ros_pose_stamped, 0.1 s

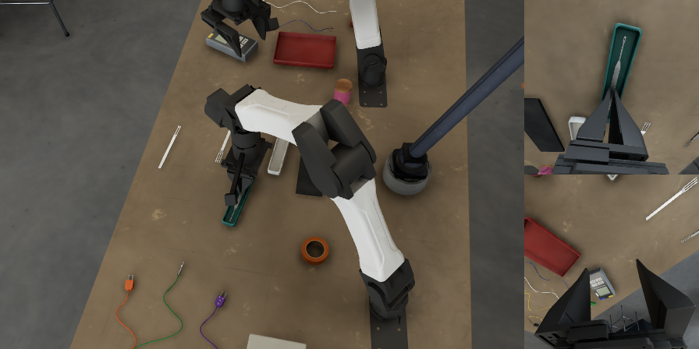R 363 -247 160, 0 4 -100, 65 76 3, 75. L 368 62 16, 0 0 -100, 96 -28 0, 6. Camera 257 624 1003, 6 -52 -85, -100 -6 -3
right_pose: {position: {x: 0.3627, y: -0.2471, z: 0.1604}, orientation: {x: -0.347, y: -0.938, z: -0.019, w: 0.008}}
right_gripper: {position: 0.0750}
left_pose: {position: {x: 0.3681, y: 0.0617, z: 0.0159}, orientation: {x: -0.801, y: -0.599, z: -0.001, w: 0.000}}
left_gripper: {position: 0.0058}

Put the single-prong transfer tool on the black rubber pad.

left_pose: {position: {x: 0.3668, y: 0.0629, z: 0.0173}, orientation: {x: -0.801, y: -0.599, z: -0.001, w: 0.004}}
left_gripper: {position: 0.0000}
